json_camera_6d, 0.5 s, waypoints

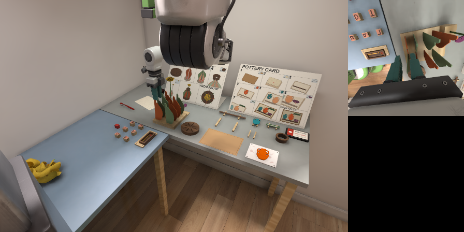R -92 -107 1026, 4 83 55, 52 -49 70, 23. Base. Camera 1452, -4 -83 -55
{"arm": {"position": [-0.092, -0.107, 1.026], "rotation": [-0.852, -0.259, 0.454, 0.521, -0.489, 0.700], "gripper": 0.023}, "base": [0.000, 0.000, 0.000]}

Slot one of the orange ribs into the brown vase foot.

{"arm": {"position": [-0.091, -0.061, 1.058], "rotation": [-0.852, -0.259, 0.454, 0.521, -0.488, 0.700], "gripper": 0.023}, "base": [0.000, 0.000, 0.000]}
